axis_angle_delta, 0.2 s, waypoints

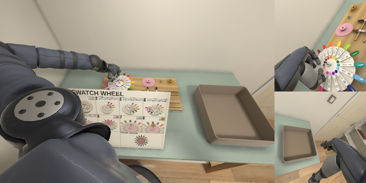R 474 -183 417, 0 0 -100, 100 0 0, 96, tips 15 -12 123, 21 106 124, 4 106 125, -13 107 122, -28 104 102. L 416 525 88, 1 1 -100, -98 -19 -1, 3, tips 17 -33 106, 18 -61 108, 6 -43 73, -10 -40 65, -21 -39 58. Base. Head 43 51. Camera 105 51 645, 46 42 -78, 68 -74 0

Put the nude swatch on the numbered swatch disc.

right position: 0.1 0.0 0.0
left position: 2.2 -5.3 0.3; rotation: 0.00 0.00 -1.00 13.0; gripper: 0.4; thumb: 0.0 0.0 0.0; index: 0.0 0.0 0.0; middle: 0.0 0.0 0.0; ring: 0.0 0.0 0.0; little: 0.0 0.0 0.0
base: 0.0 0.0 0.0
head: -0.1 0.0
